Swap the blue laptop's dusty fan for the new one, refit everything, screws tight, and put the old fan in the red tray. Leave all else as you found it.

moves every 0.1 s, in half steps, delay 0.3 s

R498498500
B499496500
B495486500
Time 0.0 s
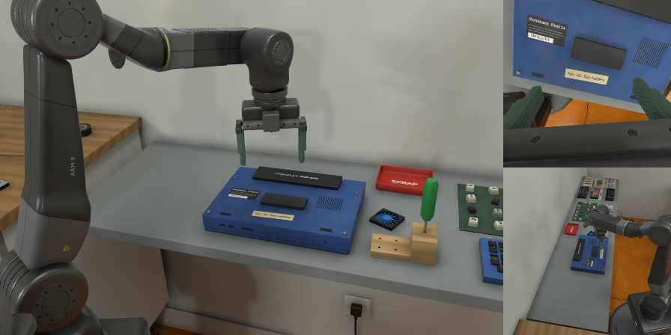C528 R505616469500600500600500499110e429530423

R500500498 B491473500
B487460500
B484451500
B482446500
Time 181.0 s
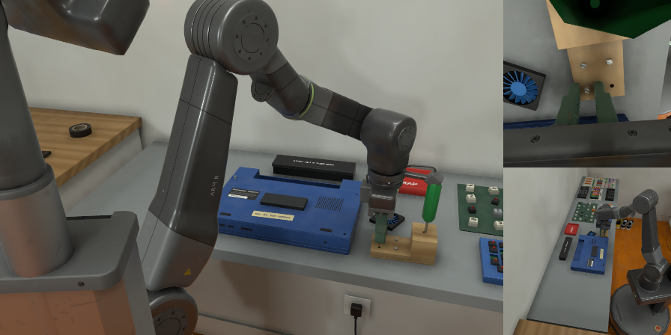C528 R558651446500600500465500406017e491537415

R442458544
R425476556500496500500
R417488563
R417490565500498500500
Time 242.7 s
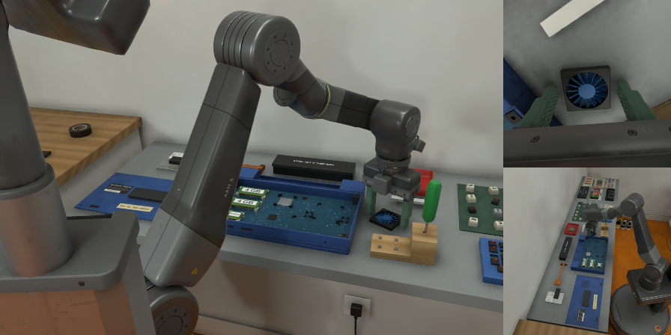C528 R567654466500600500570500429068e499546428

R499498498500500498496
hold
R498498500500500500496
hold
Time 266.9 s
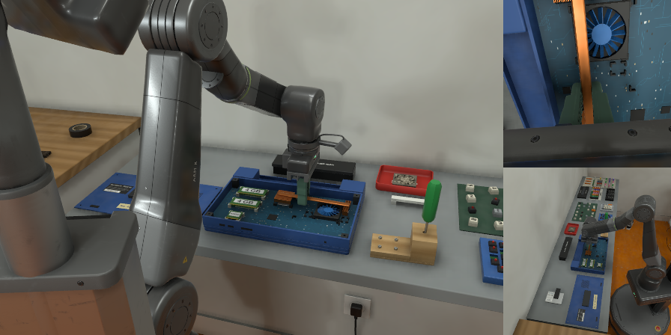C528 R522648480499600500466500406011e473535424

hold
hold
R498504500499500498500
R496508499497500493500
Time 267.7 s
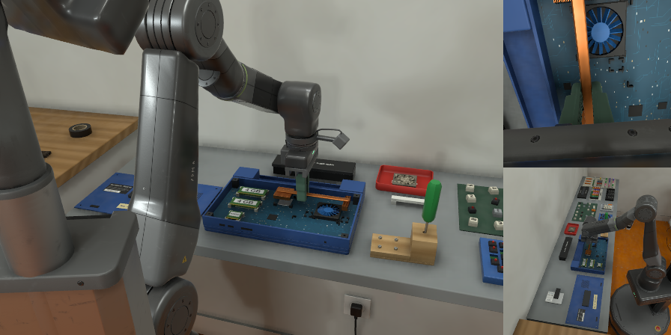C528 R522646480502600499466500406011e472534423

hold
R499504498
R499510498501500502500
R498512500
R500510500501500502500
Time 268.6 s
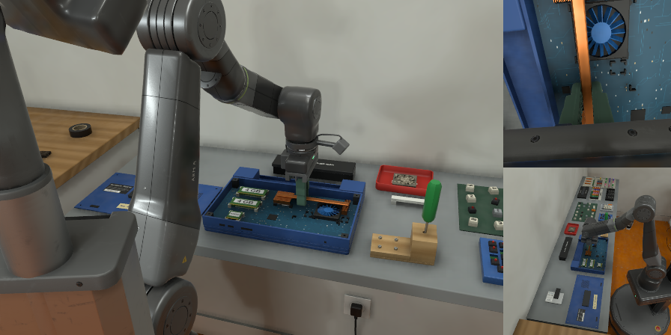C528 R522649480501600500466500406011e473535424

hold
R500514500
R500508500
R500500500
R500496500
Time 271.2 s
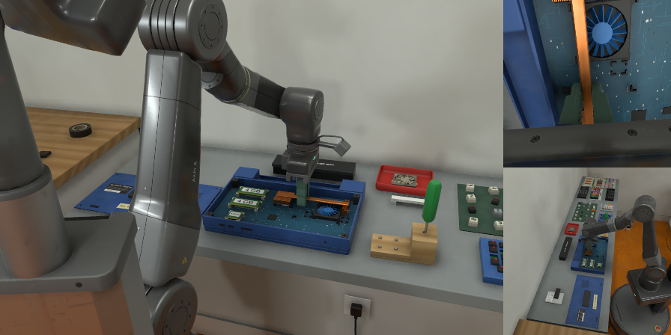C528 R522649480499600501466500406011e474535425

hold
hold
hold
R498490500
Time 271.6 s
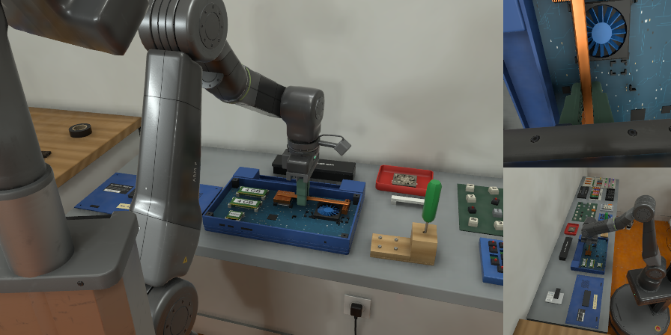C528 R522649480499600500466500406011e474535424

R498482500
R499480498
R499484498
R499490498
hold
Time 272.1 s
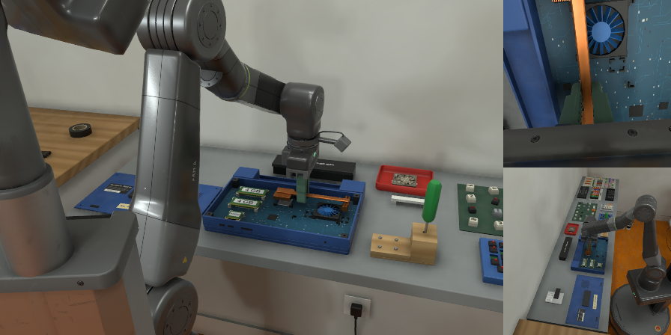C528 R522646480499600500466500406011e473534423

hold
R500506500
R502514499500500498500
R502516499
R500514498
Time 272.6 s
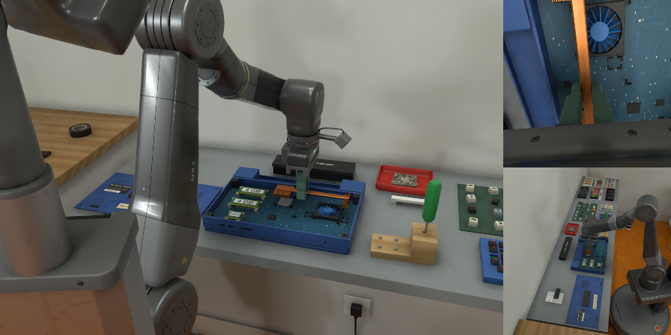C528 R522645480499600500466500406011e472534422

R499514498
R499510498
R499504498
hold
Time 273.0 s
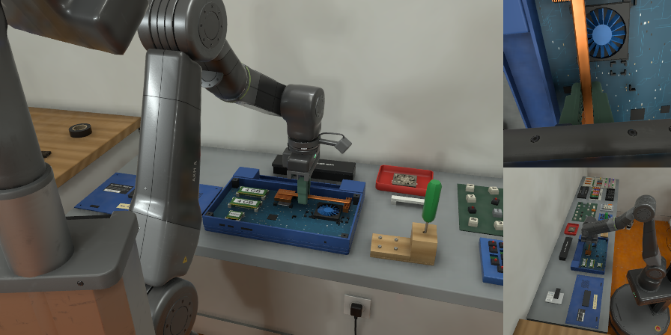C528 R523648480499600500466500406011e474535424

hold
R498498500
R498500500500498500512
hold
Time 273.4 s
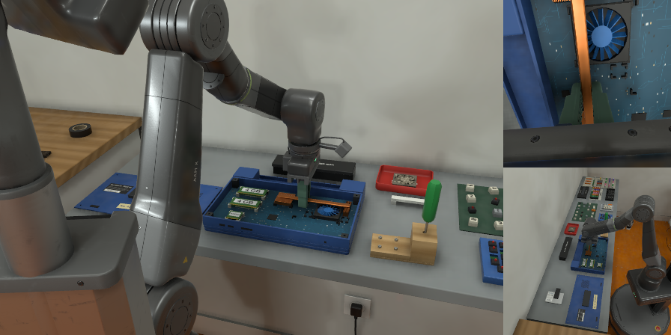C528 R523650480499600500466500406011e474535425

hold
hold
hold
hold
hold
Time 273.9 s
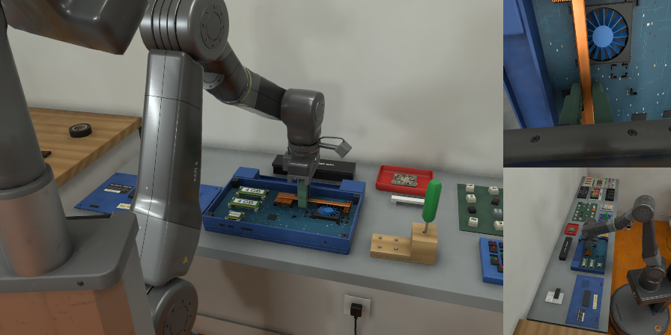C528 R523650480500600500466500406022e474535425

R500490498
R500482498
R499478498
R499480498
R498488500
hold
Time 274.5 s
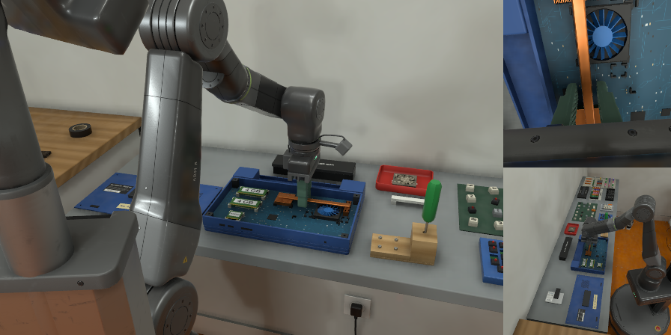C528 R523648480499600500466500406023e474535424

hold
hold
R499498498500500498477
hold
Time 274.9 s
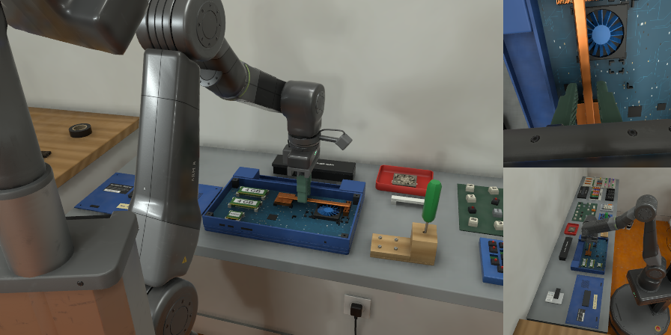C528 R523646480499600500466500406023e473534423

hold
hold
hold
hold
hold
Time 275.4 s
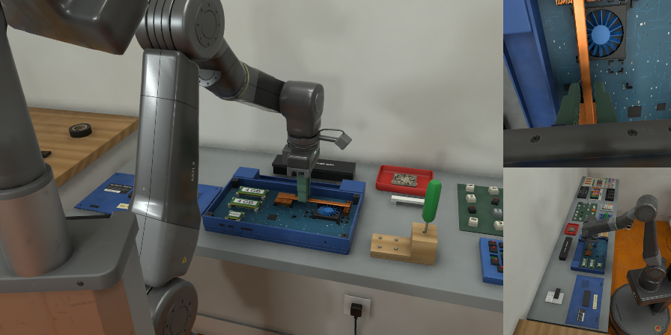C528 R523646480500600500466500406006e473534423

hold
R498504500
R498510500
R498514500
R499518498
R499524498
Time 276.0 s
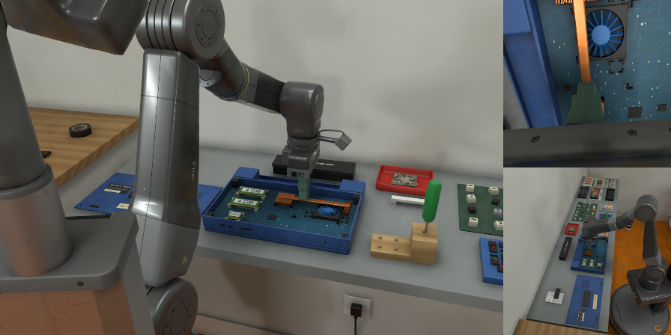C528 R523646480500600500466500406000e473534423

R499532498
R499534498498502501500
hold
hold
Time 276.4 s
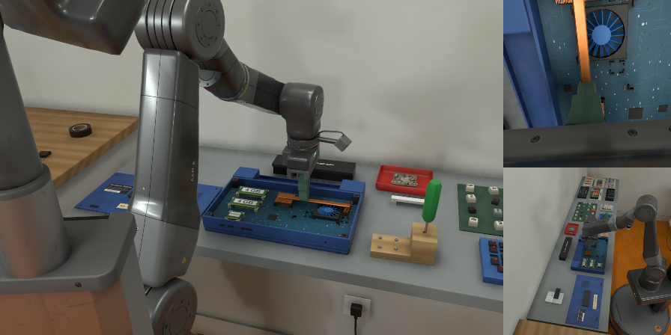C528 R523647480500600501467501406000e473534423

R499522498
R499512498
R499504498
R499496498
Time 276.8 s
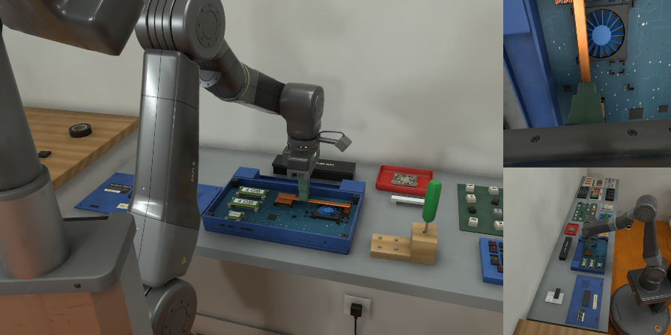C528 R523647480500600501466501406000e473534424

R499494498
hold
hold
hold
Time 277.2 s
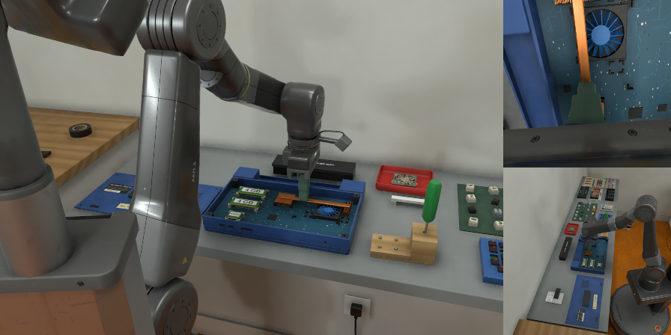C528 R523646480500600500466500406000e473534423

R498498500500500500526
hold
hold
hold
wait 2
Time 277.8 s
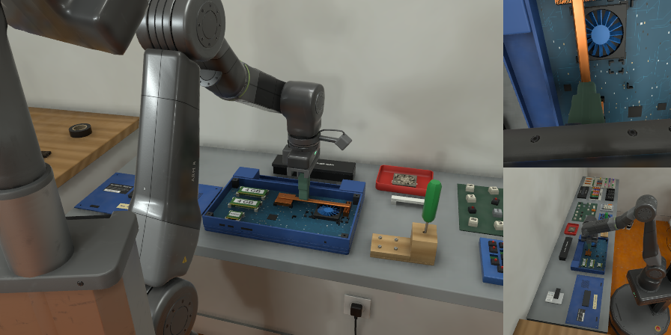C528 R523646480500600500466500406004e473534423

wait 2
R499502498
R499506498
R500508500
R500508500
R498506500
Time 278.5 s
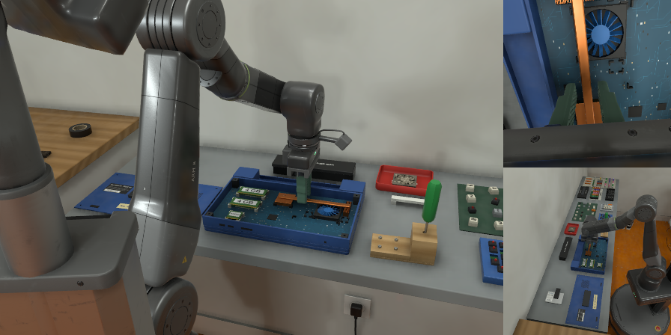C528 R523646480500600500466500406026e473534423

hold
R499500498
hold
hold
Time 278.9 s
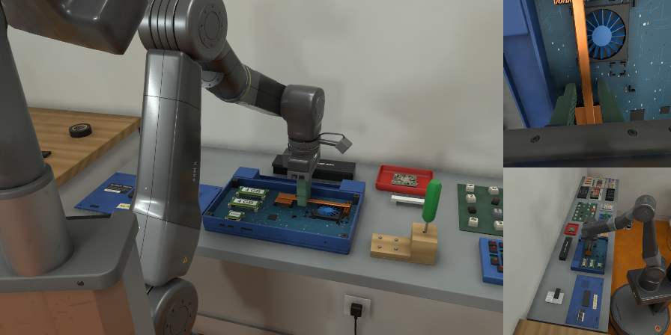C528 R523648480500600500466500406026e473535424

R498498500500500498474
hold
hold
hold
hold
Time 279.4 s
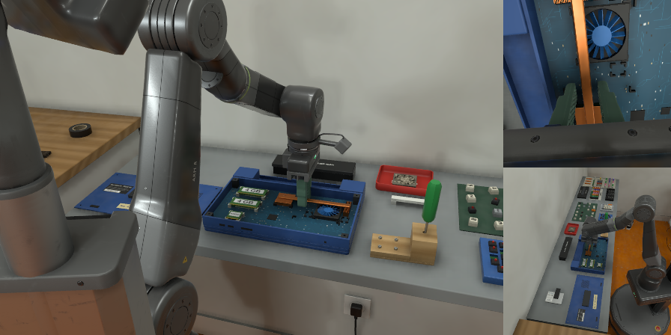C528 R523648480500600500466500406026e473535424

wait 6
R499498498
R499496498
R499494498
hold
hold
R499494498500500500521
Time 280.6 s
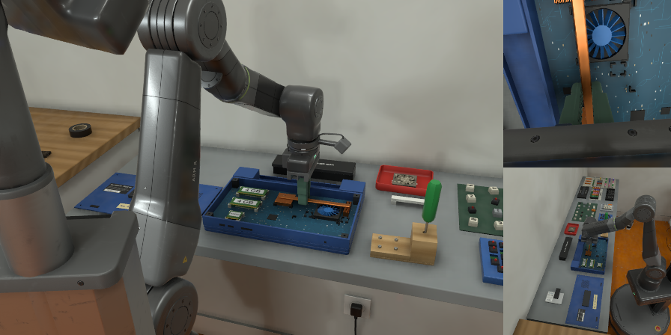C528 R523648480501600500466500406011e473535424

hold
hold
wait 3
R498490500
R498474500
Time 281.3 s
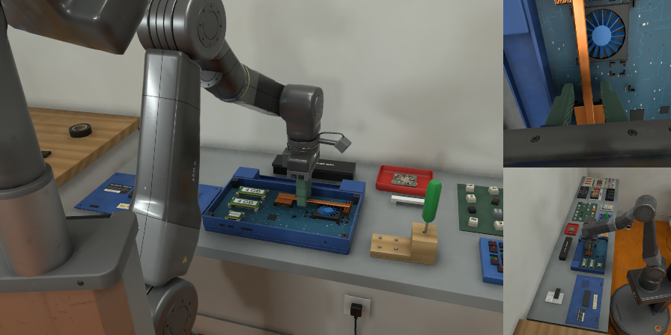C528 R523648480501600500466500406032e473534424

R502450499
R513428499
R537432498
R570458498
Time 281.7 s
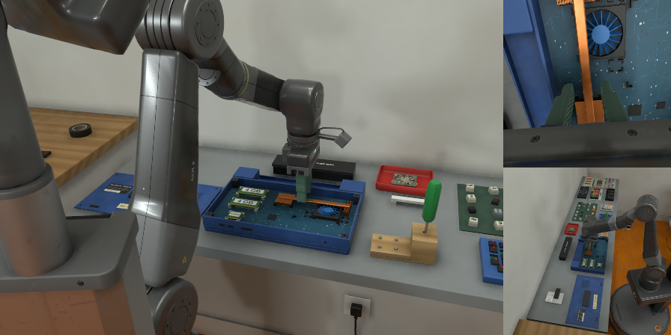C528 R523644480500600500466500406032e472534422

R593482499
R601496499
R603502499
R603502497
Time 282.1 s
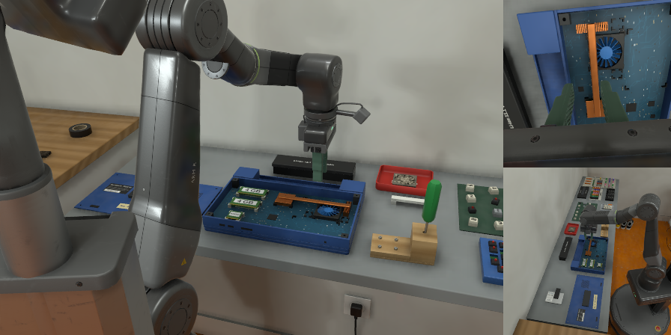C528 R534632480500600500466500406032e474533420

R601500497
R601500499
R597500500
R591500499
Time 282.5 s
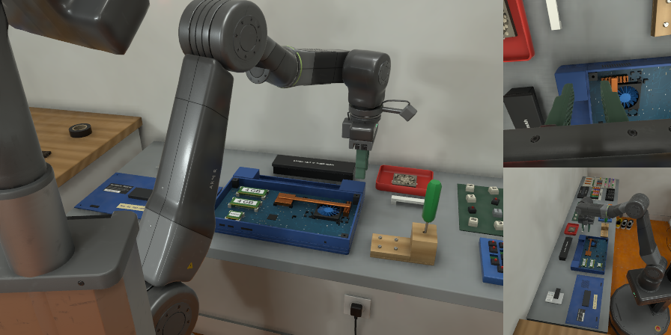C528 R558632480500600500466500406032e487540426

R577500497
R554500498
R529498499
R509498498
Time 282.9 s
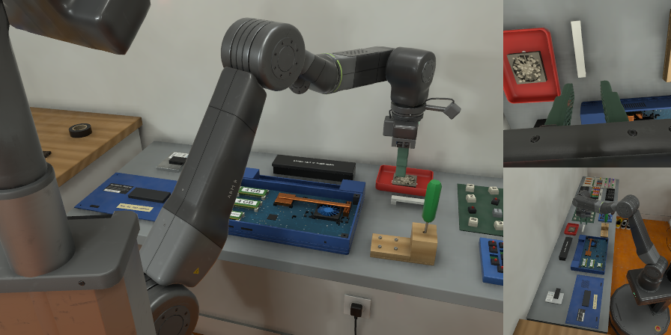C528 R579632481500600500466500406032e501549432

hold
hold
R499512498
R499528498
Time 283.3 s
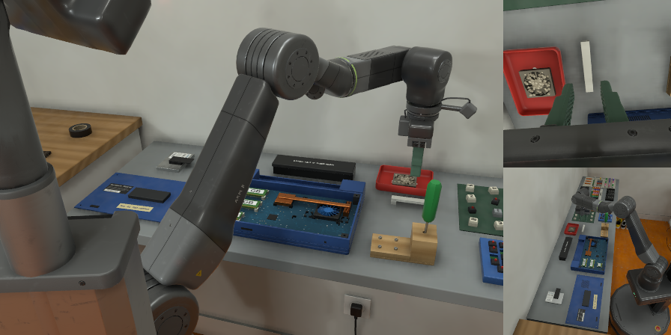C528 R585633481500600500466500406032e507554434

R499546498
R498558500
R498556500
R497544497
R497530497
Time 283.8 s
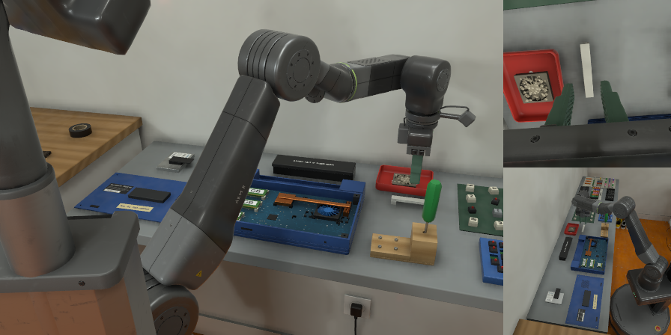C528 R585639481500600500466500406032e508555435

R499520498
R498516500
R499514498
R499506498
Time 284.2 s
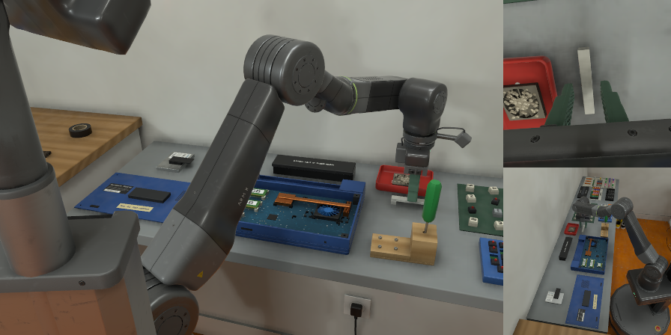C528 R585649481500600500466500406032e510557437

hold
hold
hold
R498498500500500500468
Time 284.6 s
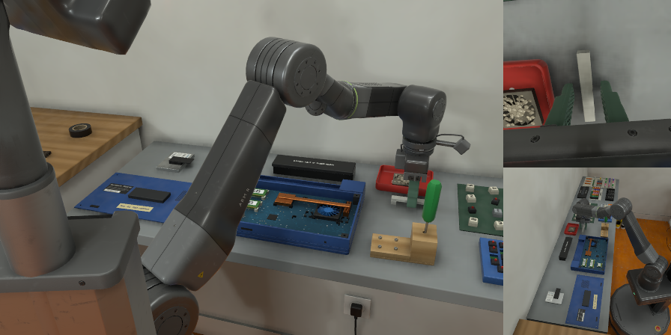C528 R585653481500600500466500406032e511558437

hold
hold
hold
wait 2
R499496498
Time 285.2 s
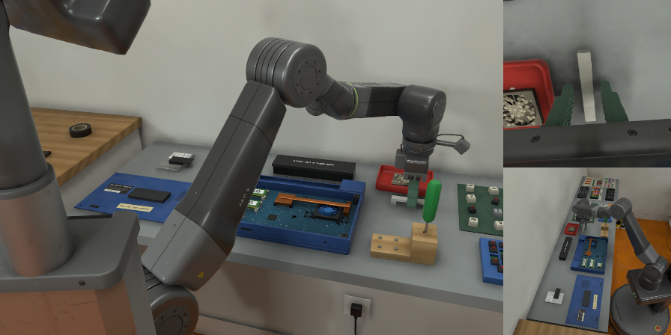C528 R585653481500600500466500406032e511558437

R499482498
R499464498
R499440498
R496422499
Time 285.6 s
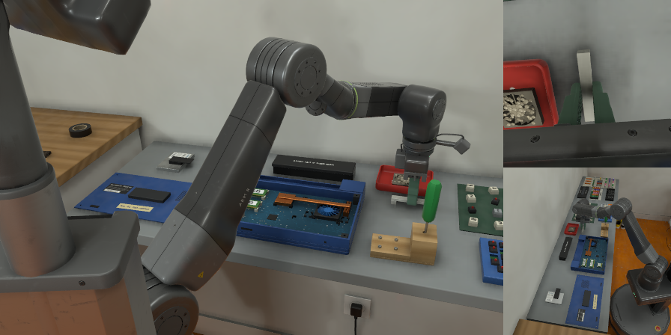C528 R585652481500600500466500406013e511558437

R483414494
R463418489
R437448481
R415480476
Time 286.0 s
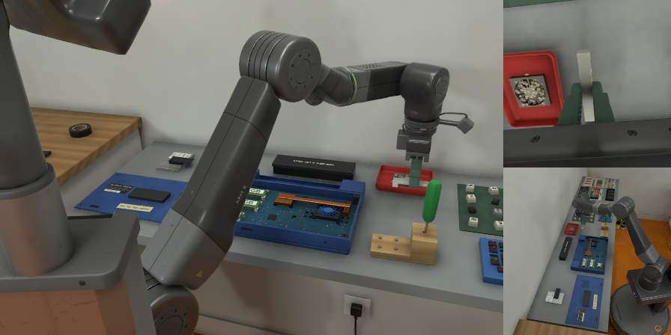C528 R584638481500600500466500406013e508555435

R405496474
R404500471
R404502471
R404502473
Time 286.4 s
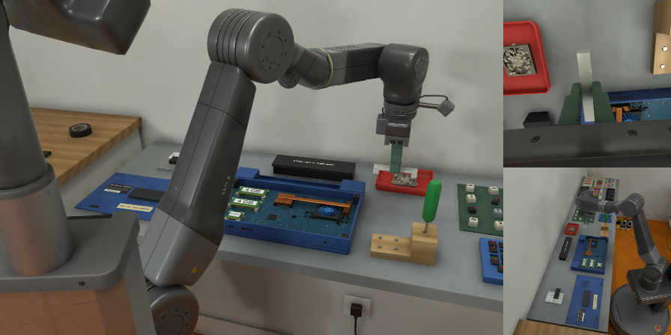C528 R569629476501600500466500406013e497545428

R404502473
R407506474
R425526478
R446546483
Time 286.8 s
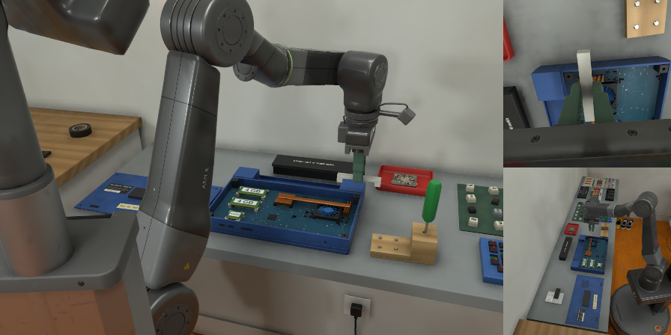C528 R548630470501600500466500406013e482535419

R471546491
R490532498
R496518499
hold
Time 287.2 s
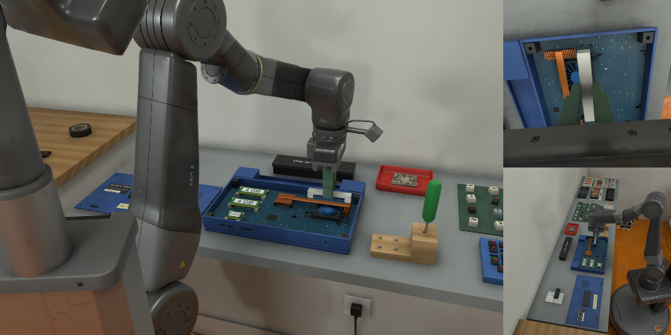C528 R534637466500600500466500406013e474531413

hold
hold
R500510500
R498520500
R498524500
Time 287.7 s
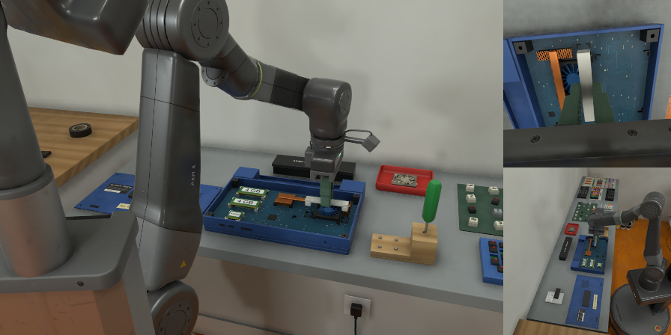C528 R533641466500600500466500406013e474532415

R498522500
R498518500
R498512500
R498506500
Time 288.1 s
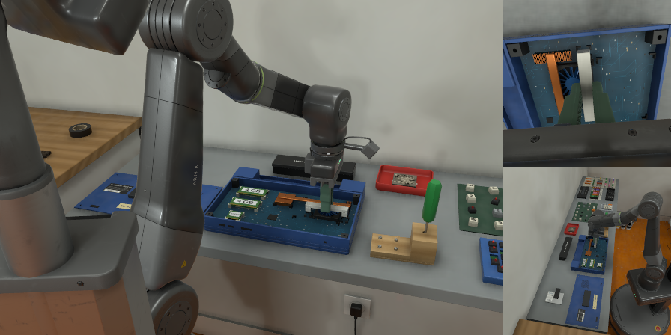C528 R533645466500600500466500406013e476532416

hold
hold
hold
R498504500
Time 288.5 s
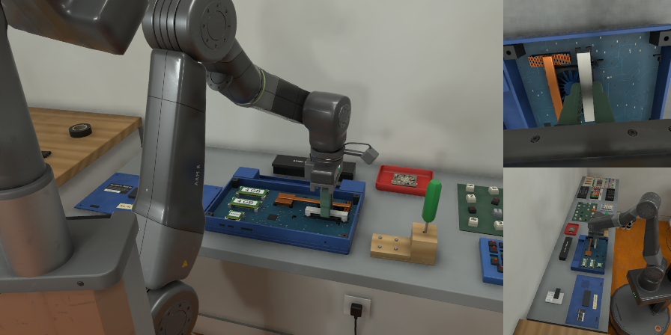C528 R533648466500600500466500406013e477533418

R498508500
R499512498
R498518500
R498524500
R498526500
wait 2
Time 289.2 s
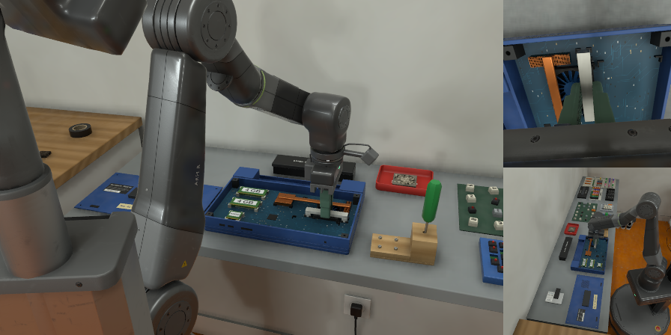C528 R533648466501600500466500406013e477533418

R498518500
R498510500
R498502500
R498496500
R498494500
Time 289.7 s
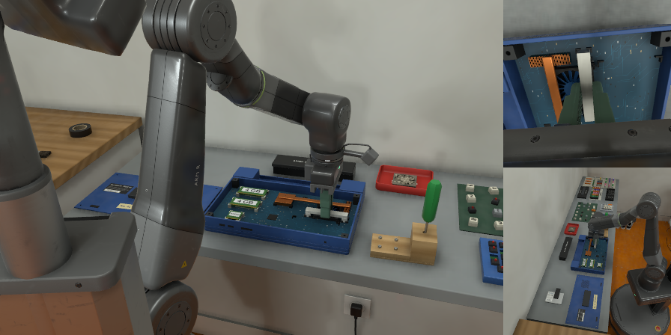C528 R533648466501600500466500406013e477533418

hold
hold
R498494500500500500519
hold
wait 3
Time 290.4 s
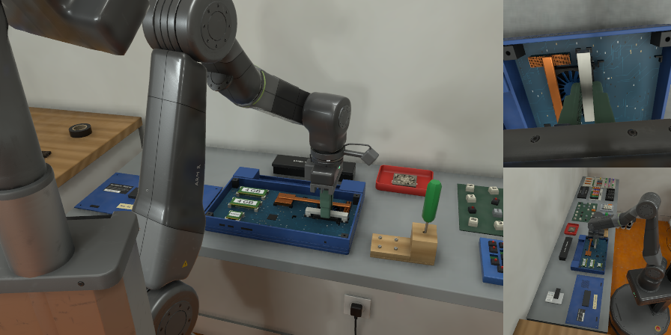C528 R533648466500600500466500406013e477533418

hold
R499490498
R499474498
R493450503
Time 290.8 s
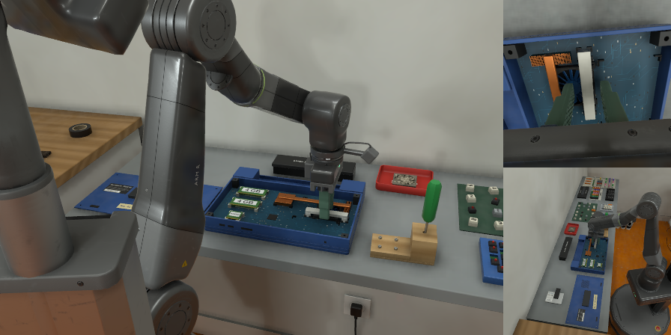C528 R533647466500600500466500406032e476533418

R486428509
R467432527
R443460550
R427486567
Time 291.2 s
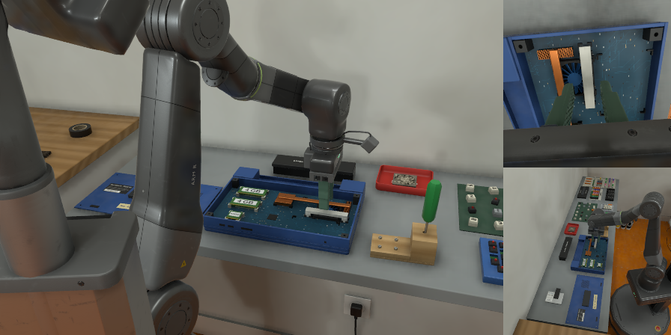C528 R533639466500600500466500406032e474532415

R422498570
R422502570
R422502570
R422502570
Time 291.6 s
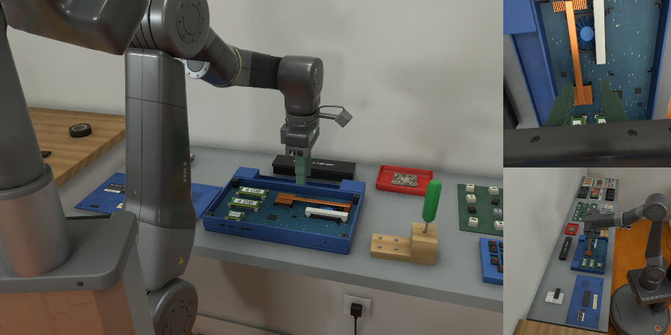C528 R522632476501600500466500406032e468530414

R422502570
R422502572
R422502570
R422502568
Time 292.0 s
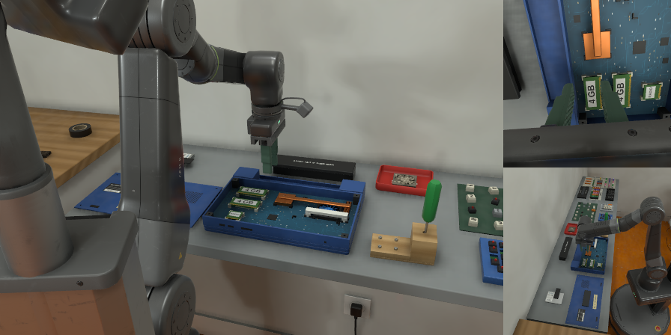C528 R502632494501600500466500406032e463532420

R422502570
R422502570
R422502570
R422500568
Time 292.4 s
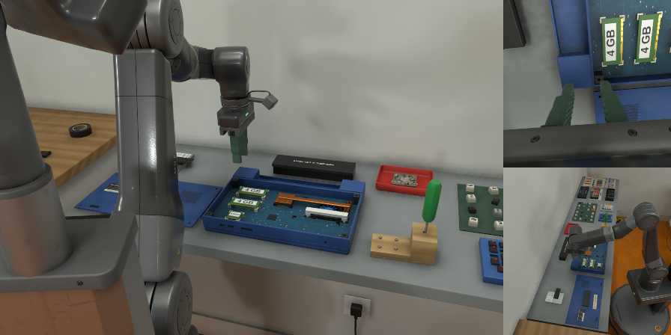C528 R485633509501600500466500406032e459534429

R424500569
R424502569
R422502570
R424502569
